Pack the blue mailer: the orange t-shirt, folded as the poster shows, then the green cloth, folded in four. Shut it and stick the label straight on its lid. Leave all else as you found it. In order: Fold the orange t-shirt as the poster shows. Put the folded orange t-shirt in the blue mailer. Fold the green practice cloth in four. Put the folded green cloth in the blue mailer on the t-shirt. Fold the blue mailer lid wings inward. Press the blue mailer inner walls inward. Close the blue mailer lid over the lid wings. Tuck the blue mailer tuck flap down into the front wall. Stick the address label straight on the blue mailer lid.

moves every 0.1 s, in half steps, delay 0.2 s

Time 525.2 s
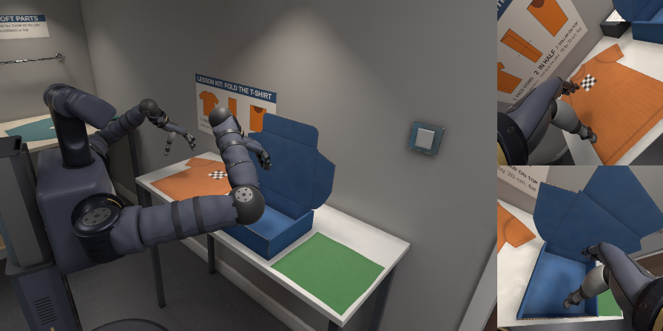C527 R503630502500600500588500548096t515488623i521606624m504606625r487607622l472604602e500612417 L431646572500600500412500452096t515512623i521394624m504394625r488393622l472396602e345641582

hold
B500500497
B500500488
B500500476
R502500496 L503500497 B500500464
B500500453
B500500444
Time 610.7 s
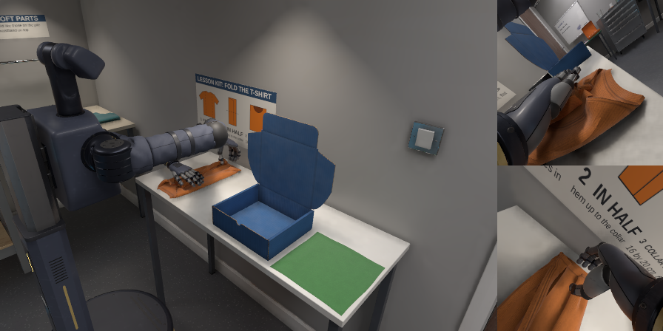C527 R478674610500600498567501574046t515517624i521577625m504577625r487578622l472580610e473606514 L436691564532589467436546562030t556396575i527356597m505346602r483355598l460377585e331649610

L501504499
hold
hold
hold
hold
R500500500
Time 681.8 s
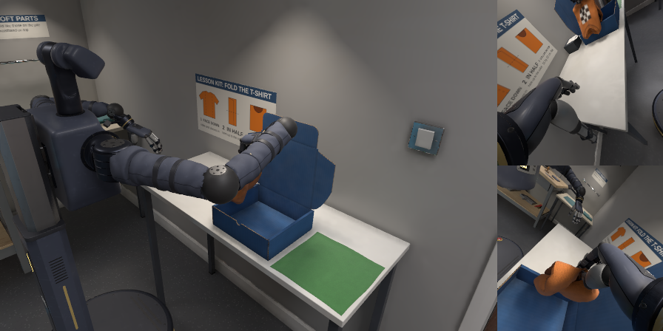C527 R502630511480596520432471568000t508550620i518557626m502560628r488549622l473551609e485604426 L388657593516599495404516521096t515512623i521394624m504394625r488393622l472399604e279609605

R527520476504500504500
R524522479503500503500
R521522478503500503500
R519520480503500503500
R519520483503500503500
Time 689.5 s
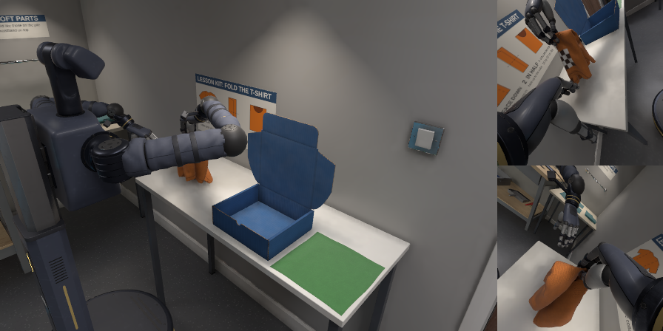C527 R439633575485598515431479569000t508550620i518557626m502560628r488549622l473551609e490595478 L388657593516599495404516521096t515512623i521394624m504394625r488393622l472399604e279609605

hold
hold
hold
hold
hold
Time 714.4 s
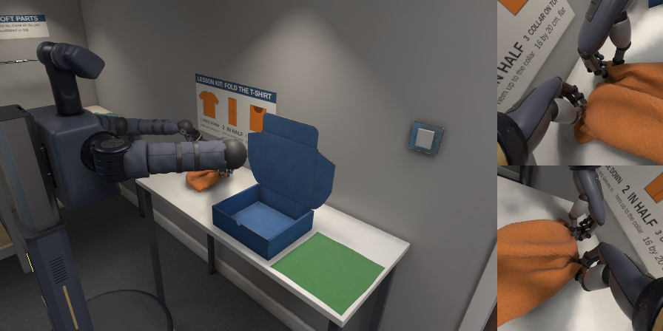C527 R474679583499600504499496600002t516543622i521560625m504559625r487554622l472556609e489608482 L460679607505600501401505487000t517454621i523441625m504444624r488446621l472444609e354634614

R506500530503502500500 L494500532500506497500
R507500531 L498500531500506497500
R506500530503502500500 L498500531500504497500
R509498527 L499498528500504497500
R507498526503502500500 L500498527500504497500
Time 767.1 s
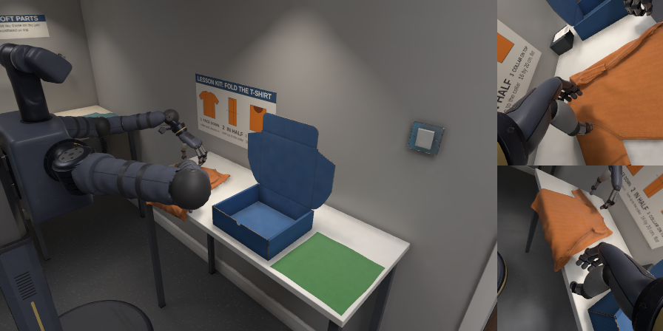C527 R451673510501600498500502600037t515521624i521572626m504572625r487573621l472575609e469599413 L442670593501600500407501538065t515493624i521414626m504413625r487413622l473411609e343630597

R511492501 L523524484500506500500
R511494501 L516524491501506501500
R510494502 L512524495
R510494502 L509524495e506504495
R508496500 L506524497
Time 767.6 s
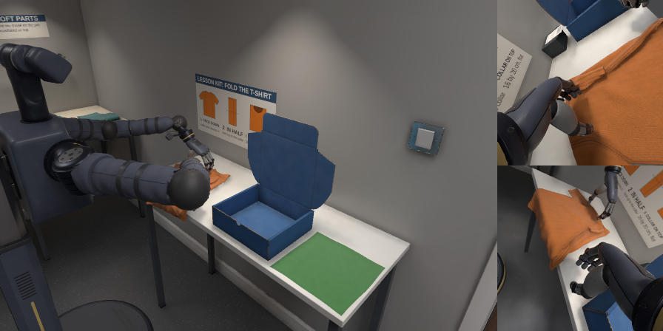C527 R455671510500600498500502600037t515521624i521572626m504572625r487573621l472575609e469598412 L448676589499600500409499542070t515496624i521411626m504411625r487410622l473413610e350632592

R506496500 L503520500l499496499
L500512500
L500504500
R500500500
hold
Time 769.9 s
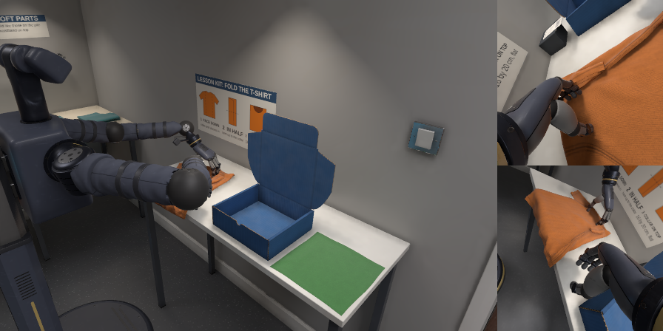C527 R456670510501600498500502600037t515521624i521572626m504572625r487573621l472575609e469598412 L456682592500600500410500544070t515496624i521411626m504411625r487410622l472409609e360632586

L521504514
L521504514m500499501
L519504512i500500501
L519504512500502500500m500498501
L519506512
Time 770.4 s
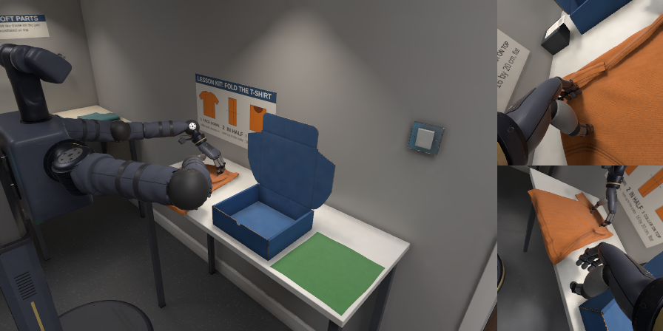C527 R456670510501600498500502600037t515521624i521572626m504572625r487573621l472575609e469598412 L461682596500600500411500545070t515496624i521411625m504411625r487410622l472409609e369627580

L514504509501502501500t499499500
L506506503
hold
Lt500499500m500498500
hold
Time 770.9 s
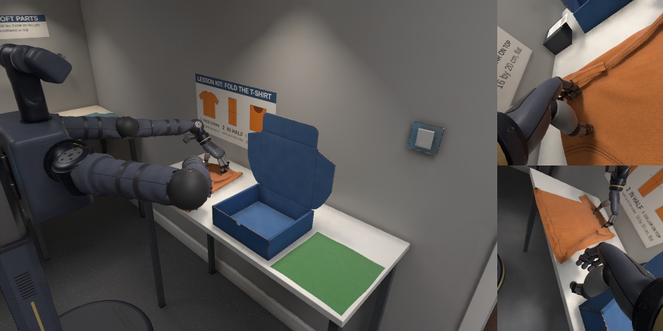C527 R456670510501600498500502600037t515521624i521572626m504572625r487573621l472575609e469598412 L465682597501600500411501546070t515496624i521411626m504411625r487410622l472409609e379620571

Li500500499
hold
R497500506500496500500
R492502510500492500500
R488502514500490500500
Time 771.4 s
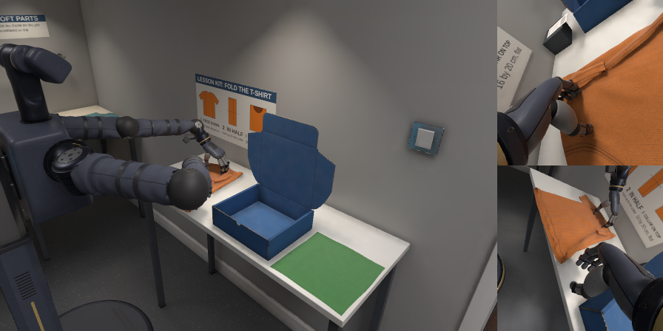C527 R456670510501600498499502600037t515521624i521572626m504572625r487573621l472575609e469598412 L465682597500600500411500546070t515495624i521411625m504411625r487410622l472409609e379620571

R487502515500488500500m500501500
R487504515500488500500 Li500500501m499498501
R487506515500486500500i500501500l500501500 Lt501500500
R488506516500484500500
R488508516501484501500
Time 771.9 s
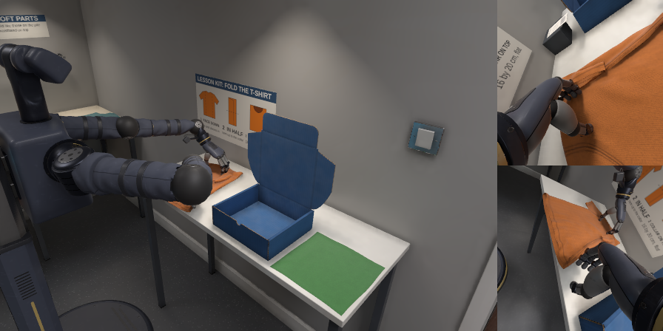C527 R452671514501600498489502599037t515521624i521572626m504573625r487573621l472575609e471597417 L465682597500600500411500546070t515495624i521410625m504410625r487410622l472409609e380620571

R488510514500484500500 Li499500500
R489512512499484501500
R491514511500484500500e506496524
R492518510500486500500 Li500501500m500499501
R494522508500488500500
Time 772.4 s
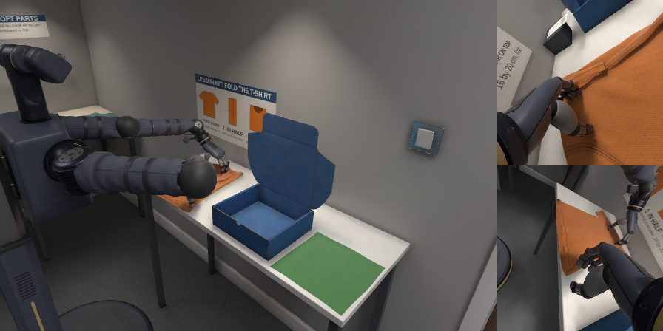C527 R449673518501600498473502596038t515521624i521573626m504573625r487573621l472576610e473597424 L465682597501600500411501546070t515496624i520410626m504410625r487410622l472409609e380620570

R495526507500488500500 Lm500499500
R496524504500488500500
R498518504500492500500
R499510501501496501500
R499504501 Lt500500501
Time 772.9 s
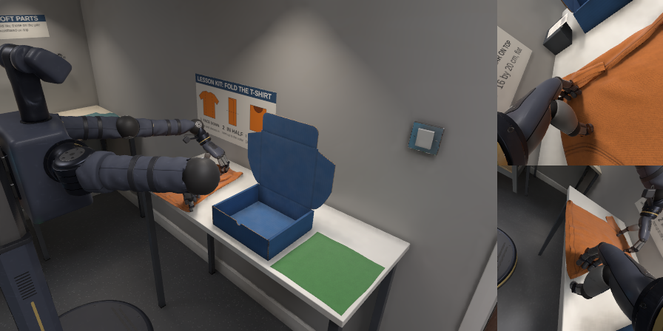C527 R447679519501600498462502592038t515521624i521573626m504573625r487573621l472576610e474599428 L465682598501600500411501546070t515496624i521411626m504410625r487410622l472409609e380620570

R501502501500500500500 Li501500500
hold
R500500500 Lt500501500m500500501r500503500l500502501
Lt500495500i500503500m500502500r500505500l500504501
R500502500 Lt500487499i499507500m500504500
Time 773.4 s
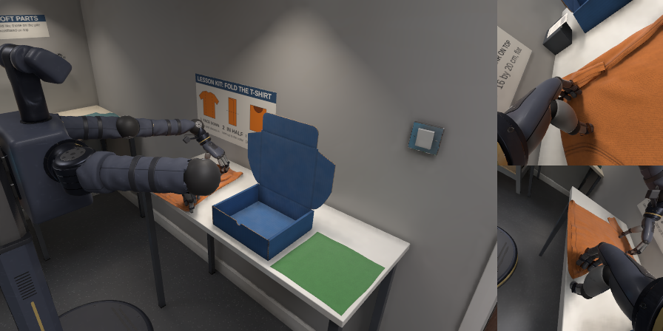C527 R447680520501600499461501592038t515521624i521573626m504573625r487573621l472576610e474599428 L465682598500600500411500546070t515495625i521411626m504410625r487411622l472409609e380620570

R501508501 Lt501481499i499510500m500505500
R501512501 Lt501486499m500506500r500503500l500503500
R500514500 Li500507500m500507500r500508500l500507500
R500514500 Lt500498499i500506499m500508499r500510500l500510500
R501510499 Lt499500500m500507500r500509500l500509499
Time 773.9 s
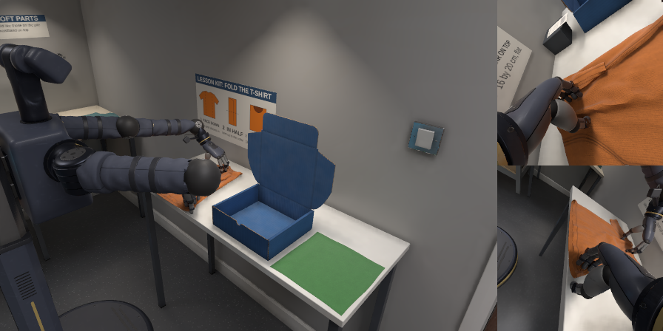C527 R447682520501600499461501592037t515521624i521573625m504572624r487573621l472576610e474600429 L465682597500600500411500546046t516479624i520420626m504417625r487418622l473416610e380620570

Lt499501500i500504500r500507500l500506499
R501508499 Lt500502500l500504500
R501506499t500502500i500499500r500494500l501494500 Lm500502500r500503500
Rt501509499i500495500m500499501 Lm500502500r500502500l500502500
Rt500503500i500498500m500501501
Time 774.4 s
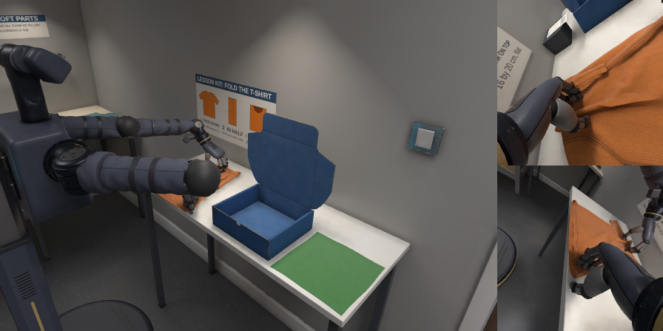C527 R447682520501600500461501592036t515521624i521572625m504572624r487572621l472575610e474600429 L465682597500600500411500546041t515480624i521424625m504424625r487428622l472427609e380620570

Rt501510498i500494499m500498500r500498500l500497500 Lr500501500l500501500
R501506499t500498501i500499500m500501501l500499500 Lt500501501r500501500
R500504500t500506499i500495499m500499500r500498500l500498500
R500506500t501512497i500492498m500497500l500498500 Ll500501500
Rt501516496i499491498m500496500r500498500 Li500501500m500501500r500501500
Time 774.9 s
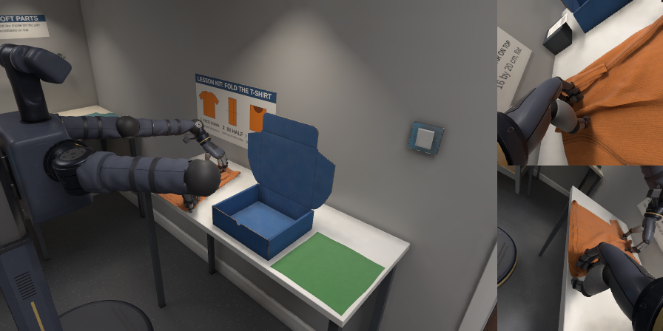C527 R447682520501600500461501592027t516527624i521568625m504571624r487567621l473569610e474600429 L465682597500600500411501546041t515480624i521425625m504425625r487430622l472428609e380620570

Rt502519493i499489497m500494499r500498500l500498500 Ll500501500
R500504500t501512496m500495500r500497500l500497500 Li500502500l500501500
Rt501511496i500492498m500494499r500496500l500496500 Lr500501500
R501504501t501509497 Lm500501501
R501506501t500506498i500493499m500497500r500497500l500497500 Ll500501500
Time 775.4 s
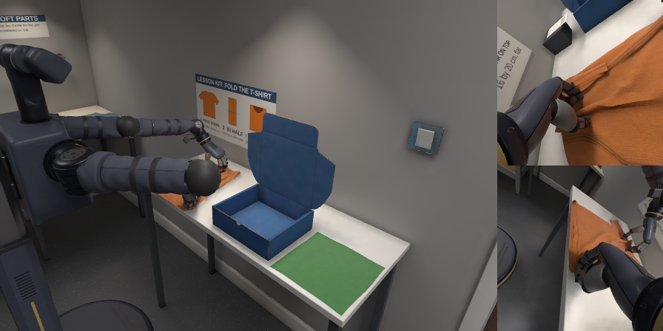C527 R447682520501600499461501592002t517545619i520559623m504563623r487563621l473565610e474600429 L465682597500600500411500546040t516480624i521426625m504426625r488431622l472429609e380620570

Rt500502500i500495499m500499501r500497500l500497500 Lt499500500m500501500
Rt500499501i500497500 Lm500502500r500501500
R500506500t499497501i500498500m500501501r500498500l500497500 Li500501500
Rt500498501m500500501r500498500
R500506500t500498501 Lt500499500l500501500
Rt501505499i500496499m500499501 Li500501500
R500506500t502514495i500492498m500497500
Rt503523489i499487495m500494499r500499500l500499500
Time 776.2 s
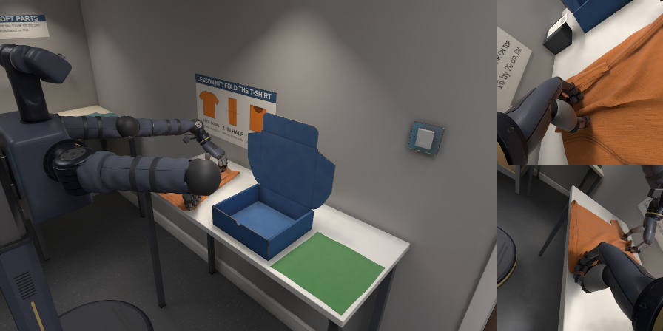C527 R447682521501600499461501592002t516541622i521556624m504560623r487557621l472559610e474600430 L465682597500600500411500546038t515480624i521427625m504428625r488433622l472431609e380620570

R500506500t503524488i499486494m500494498l500498500 Li500501500r500501500
R499506501t504524487i499485493m500494498r500498500
Rr500498500l500498500
Ri499485494 Lm500501500
R500506500m501495498
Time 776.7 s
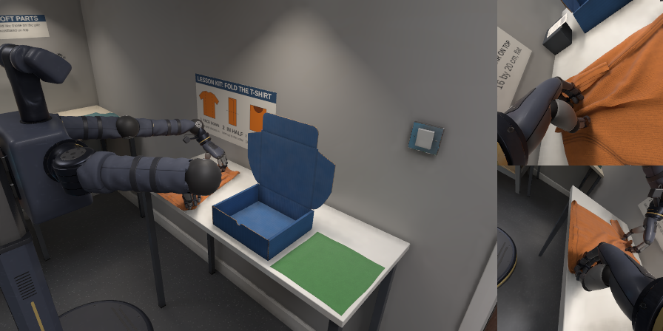C527 R446682521501600499461501592000t514546620i521555624m504557623r487555621l472557610e474600430 L465682597500600500411500546037t515480624i521427625m504428625r488434622l472431609e380620570

Rm501494498r500499500l500499500
Rt505522489i499485494 Lt500499500i500501500l500501500
R500506500t505522488r500499500
Ri498485494r500499500l500499500
Rt505522488m500493498r500499500
Rl500499500
Rr500499500
R501502501i498486494m501493498l500499500 Ll500499500
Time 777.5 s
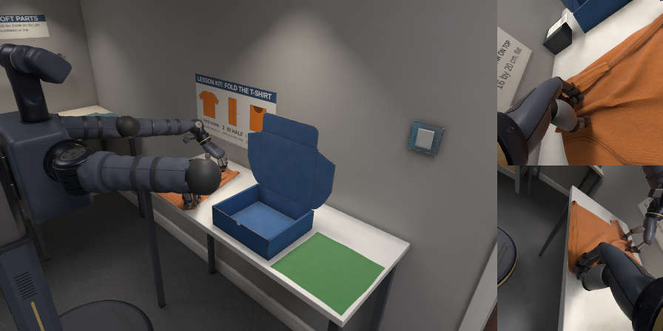C527 R446682521501600499461501592000t513547620i521552624m503556623r487553621l472555610e474600430 L465682597500600500411500546036t515479625i521428625m504429625r488434622l472432609e380620570

R501492501t506523488 Lm500499500r500497500l500496500
R499484501i499485493r500499500 Lt500502500i500497500m500496500r500491500l500491500
R496476504m501492497l500499500 Lt500503500i500496500m500495500r500490500l500491500
R495474507497500500500i502483492 Lt500506500i500494500m500493500r500491500l501492500
R494478508496498498500r500499500 Li500494500m500494500
R491482511494496497500t507524487m502491497 Lt500507500i501493500m500493500r500496500l500495500
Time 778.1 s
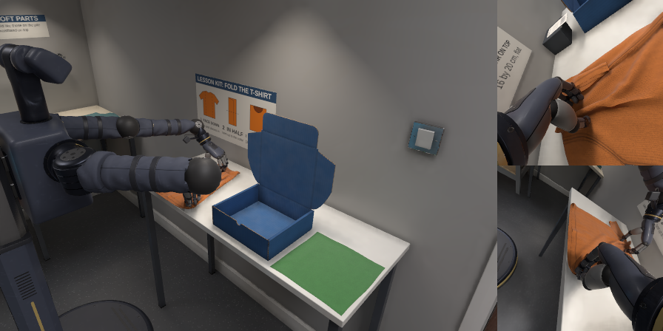C527 R446678522501600499461502592000t512547621i517554625m503557624r487551621l472554610e474598430 L465682597500600500411500546040t515481624i521426625m504425625r488425622l472423609e380620570

R488484511492494497500 Lt500506500i501494500m500494501r500497500
R485486513489494497500l501499500 Lt500508500i501493500m500493501r500496500l500496500
R484490518487494495500 Li500494500
R484496518487492495500e500480548 Lt500507499i500494500m499493500r500496500l500496500e491506505
R482502516489492494500e500482548
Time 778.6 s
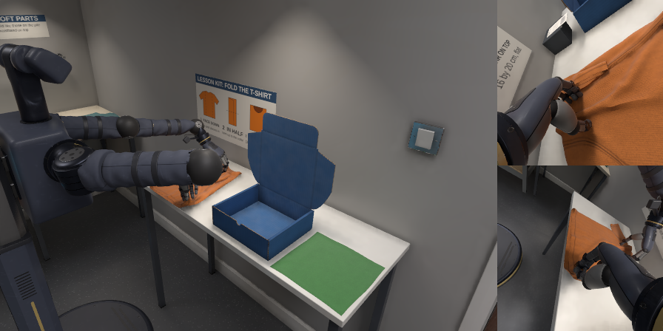C527 R443673524504599491457510590000t513548621i521552624m504558625r487551621l472553610e475594438 L465682598500600500411500546058t515490624i522417625m504417625r487419622l472416609e380619570

R482506516490492495500e498488548 Lt500506499i500495500m499493500r500496500l500498500e491508505
R482510516490492495500 Lt500504500l500498500
R484514515490494495500 Lt500504501i499495500m500494501r500496500l500497499
R487516512493494495500 Lt500502501
R491518508496496498500 L499504499t500503501i499496500m501494501r500496500l501497499
